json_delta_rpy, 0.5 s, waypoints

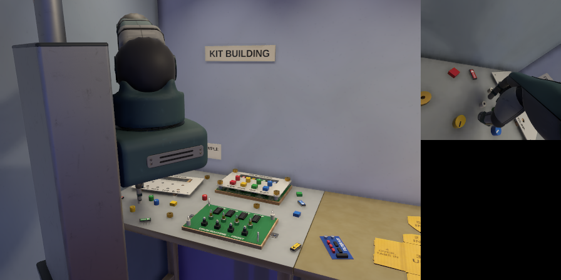R 233 486 41, 0 0 -100, 37 93 0, 21, tips 16 21 124, 15 72 126, 6 43 74. Base. Camera -223 -601 550, 56 79 -26, 81 -59 -1

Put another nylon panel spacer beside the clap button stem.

{"arm": {"position": {"x": 3.0, "y": 9.1, "z": -23.4}, "rotation": {"roll": -0.1, "pitch": -0.2, "yaw": -0.1}, "grip": 0.08, "thumb": {"thumb_x": -1.0, "thumb_y": 8.7, "thumb_z": 0.0}, "index": {"index_x": 0.1, "index_y": -12.0, "index_z": 0.1}, "middle": {"middle_x": -0.1, "middle_y": 0.4, "middle_z": -0.1}}}
